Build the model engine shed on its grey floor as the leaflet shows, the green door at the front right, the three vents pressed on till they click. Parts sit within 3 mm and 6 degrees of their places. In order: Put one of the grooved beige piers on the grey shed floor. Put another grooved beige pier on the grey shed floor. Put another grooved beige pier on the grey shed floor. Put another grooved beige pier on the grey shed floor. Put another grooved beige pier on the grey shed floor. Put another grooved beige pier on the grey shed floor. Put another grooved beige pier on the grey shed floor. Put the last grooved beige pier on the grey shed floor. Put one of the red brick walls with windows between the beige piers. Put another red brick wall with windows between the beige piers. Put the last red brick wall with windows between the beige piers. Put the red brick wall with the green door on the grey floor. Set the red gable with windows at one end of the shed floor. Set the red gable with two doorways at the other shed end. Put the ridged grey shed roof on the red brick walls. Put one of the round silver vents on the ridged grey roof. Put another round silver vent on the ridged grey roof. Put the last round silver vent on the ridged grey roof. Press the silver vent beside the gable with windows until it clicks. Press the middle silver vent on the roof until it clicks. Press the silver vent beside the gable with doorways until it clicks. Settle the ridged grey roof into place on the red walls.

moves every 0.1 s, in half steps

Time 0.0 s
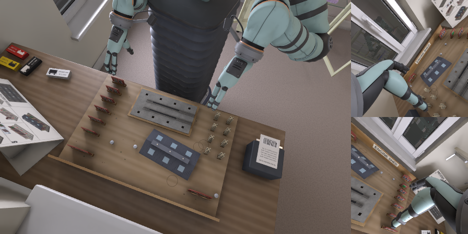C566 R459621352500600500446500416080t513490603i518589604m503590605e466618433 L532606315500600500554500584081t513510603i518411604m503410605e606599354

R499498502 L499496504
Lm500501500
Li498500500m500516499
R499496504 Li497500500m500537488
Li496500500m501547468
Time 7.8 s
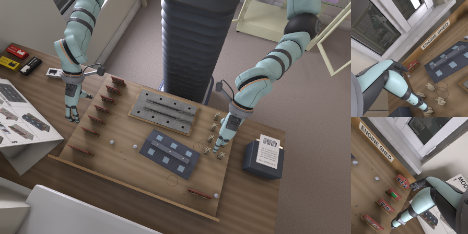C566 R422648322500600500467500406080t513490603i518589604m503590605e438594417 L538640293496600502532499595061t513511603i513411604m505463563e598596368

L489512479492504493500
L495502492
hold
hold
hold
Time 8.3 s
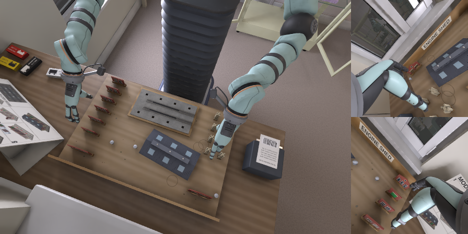C566 R422648322500600500467500406080t513490603i518589604m503590605e438594417 L536642290500600499534501594061t513511603i513411604m505463563e595595367

hold
L501496503
L503494503
hold
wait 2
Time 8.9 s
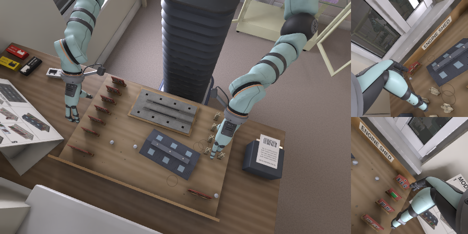C566 R422648322500600500467500406080t513490603i518589604m503590605e438594417 L536641290500600499534501594061t513511603i513411604m505463563e595595367

B504500500
B515500500
B525500500
L496504492 B526500500
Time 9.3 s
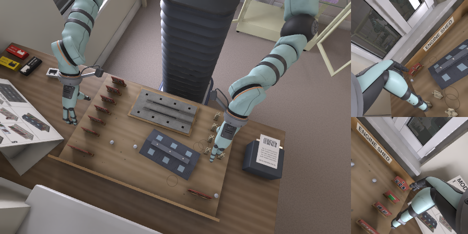C566 R420646318500600500467500406080t513490603i518589604m503590605e436594411 L535640286499600498534502594061t513511603i513411604m505463563e593595361

B517500500
hold
hold
hold
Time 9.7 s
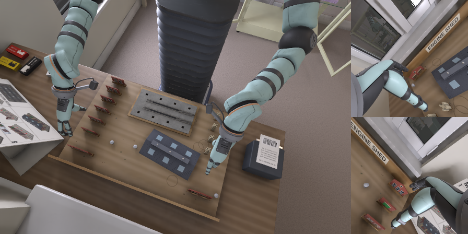C566 R418648311500600501467501406080t513490603i518589604m503590605e434595408 L533642279500600499534501594061t513511603i513411604m505463563e593595357

R503490510498500499500
hold
R497506490
hold
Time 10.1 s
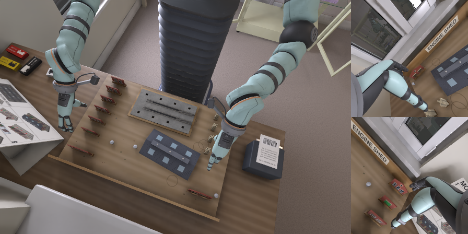C566 R419648313500600500467500406080t513490603i518589604m503590605e435594407 L533641280500600499534501594061t513511603i513411604m505463563e592595357

hold
hold
L504492512
L507488522t500494501i500506501
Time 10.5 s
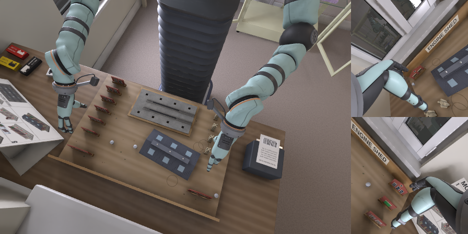C566 R419647313500600500467500406080t513490603i518589604m503590605e435594408 L533641281500600499534501594061t513511603i513411604m505463563e592595357

L512488532t500489501i500511501
R501498498 L516508542t500488501i500511501
L517532547t500487500i500512500
L512562532t500488500i500513500
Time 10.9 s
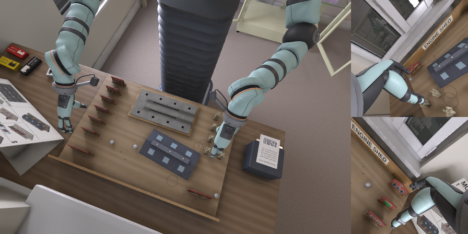C566 R419648312500600500467500406080t513490603i518589604m503590605e435594407 L536644289500600498534502594042t513498605i513424605m505463563e599599363

L505586515t500488500i500512500
L500580504t500495500i500503500
L499558502t501484498i501513498m500500498
L499530502t500498500i500504500m501500500
